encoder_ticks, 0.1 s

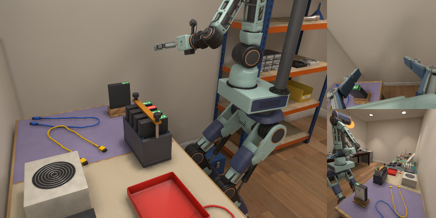R joints 6 -3 26 145 -80 75 -36, 369 -163 311, 34 -89 -29, -94 -34 -5, 138. Torso joints 311. Base. Camera 785 956 569, -30 -84 -44, -94 33 1
2120,2016,2342,3694,1141,2901,1634,138,311,0,0,2048

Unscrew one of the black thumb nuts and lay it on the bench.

2120,2018,2342,3693,1142,2902,1634,138,311,23,20,2048
